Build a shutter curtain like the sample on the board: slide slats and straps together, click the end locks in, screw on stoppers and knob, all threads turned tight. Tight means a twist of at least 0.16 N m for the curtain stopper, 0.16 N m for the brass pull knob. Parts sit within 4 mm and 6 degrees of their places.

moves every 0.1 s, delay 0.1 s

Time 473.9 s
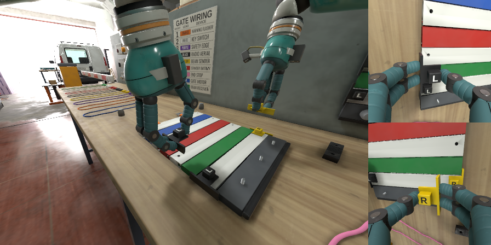C524 R547527328480596482569527567024t500479646i512520646m488521646e601478279 L495534303518596519570474566025t500521645i512480646m488480646e411485283 E500524

L500508499
L500515498t500486496i500512496m500513496
L501517498
L501514499
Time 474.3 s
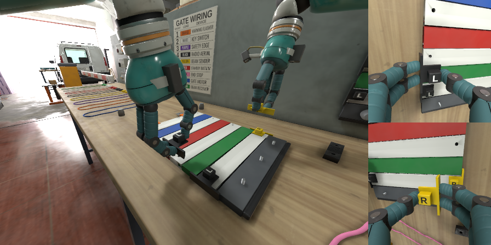C524 R547527328480596482569527567024t500479646i512520646m488521646e601478279 L495538303518596519570474566025t500521645i512480646m488480646e411488282 E500524

L500508499
hold
hold
hold
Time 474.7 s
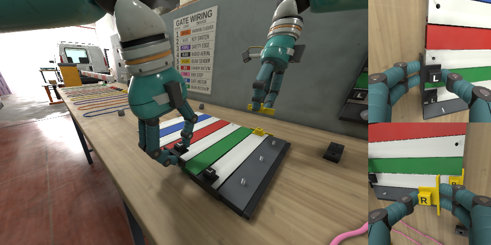C524 R547527328480596482569527567024t500479646i512520646m488521646e601478279 L495541303518596519570474566025t500522646i512480646m488480646e411490282 E500524

hold
hold
L501500500
hold
L501500500
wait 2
L497503506500501498500
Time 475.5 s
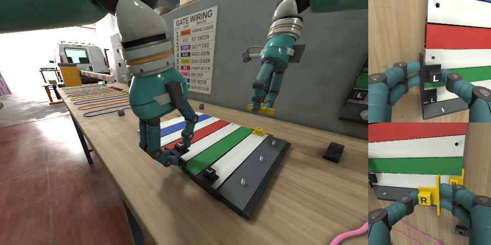C524 R547527328480596482569527567024t500479646i512520646m488521646e601478279 L496541303518596519570474566025t500522646i512480646m488480646e411490282 E500524

L495507512499502496500
L496509510
L498508506500500498500
L501507503500500499500
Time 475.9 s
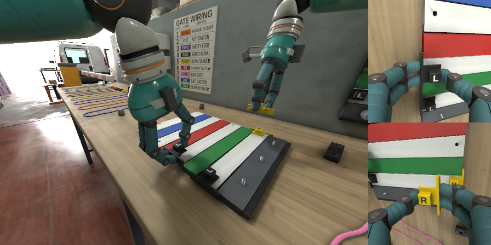C524 R547527328480596482569527567024t500479646i512520646m488521646e601478279 L494545307523596518570471566025t500522646i512480646m488480646e409492280 E500524

L502505502
L501504501
L500505501
hold
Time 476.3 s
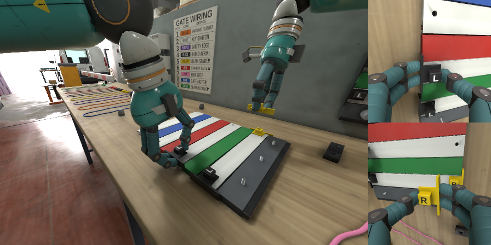C524 R547527328480596482569527567024t500479646i512520646m488521646e601478279 L495547307523596518570471565025t500522646i512480646m488480646e409493280 E500524

L500501500
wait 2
Lt500493498i500506498m500506498
Lt500499500i500501500m500501500
Lt500501500i500498500m500498500
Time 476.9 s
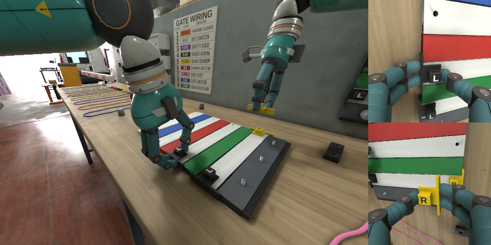C524 R547527328480596482569527567024t500479646i512520646m488521646e601478279 L495547307523596518570471565025t500522646i512480646m488480646e409493280 E500524

Lt500503500i500497500m500497500
Lt500504500i500496500m500496500
hold
Lm500497500
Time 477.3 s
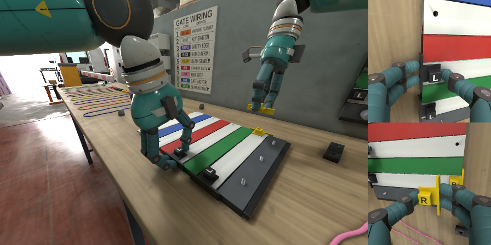C524 R547527328480596482569527567024t500479646i512520646m488521646e601478279 L495547307523596518570471565034t500527646i512475646m488476647e409493280 E500524

Lt500501499
Li500499500
hold
Rt500515495i500488496m500490497 L501498500498500503500
L501493500495500507500
